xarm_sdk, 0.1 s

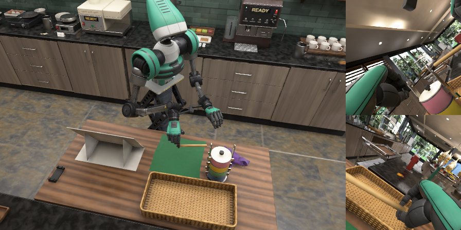R 468 -402 1066, 31 -18 -93, 58 -74 34, 2, tips 15 33 124, 16 56 125, 7 45 63, -10 43 56, -22 42 51. L 544 -151 1076, 73 -38 -57, -45 37 -82, 0, tips 15 -44 124, 21 -54 126, 4 -50 125, -13 -51 122, -27 -53 109. Base. Camera 1025 -1098 2103, -48 56 -67, 75 66 1
right.set_servo_cartesian([467.7, -402.2, 1066.0, 160.2, -6.9, 40.9])
right.set_gripper_position(20)
right.move_thumb(15.3, 33.3, 124.4)
right.move_index(16.0, 56.5, 125.1)
right.move_middle(6.7, 44.5, 62.9)
right.move_ring(-10.2, 43.0, 55.9)
right.move_little(-21.8, 41.6, 51.0)
left.set_servo_cartesian([543.5, -151.0, 1076.3, -124.9, 5.8, -121.3])
left.set_gripper_position(0)
left.move_thumb(15.0, -44.1, 124.0)
left.move_index(21.2, -54.4, 125.7)
left.move_middle(4.0, -50.1, 125.0)
left.move_ring(-12.7, -51.0, 121.8)
left.move_little(-27.3, -52.8, 109.3)
base.move(0.0, 0.0, 0.0)

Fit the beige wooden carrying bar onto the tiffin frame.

right.set_servo_cartesian([472.6, -396.8, 1066.6, 160.4, -6.1, 39.9])
right.set_gripper_position(3)
right.move_thumb(17.1, 49.7, 119.3)
right.move_index(18.7, 40.7, 119.5)
right.move_ring(-10.3, 43.3, 55.7)
right.move_little(-21.4, 41.6, 51.0)
left.set_servo_cartesian([543.6, -150.9, 1076.3, -124.9, 5.8, -121.3])
left.move_thumb(15.1, -46.0, 123.0)
left.move_index(21.3, -52.5, 125.5)
left.move_middle(4.4, -49.3, 125.2)
left.move_ring(-12.7, -50.9, 121.8)
left.move_little(-27.3, -52.7, 109.3)
base.move(0.2, 0.0, 0.0)
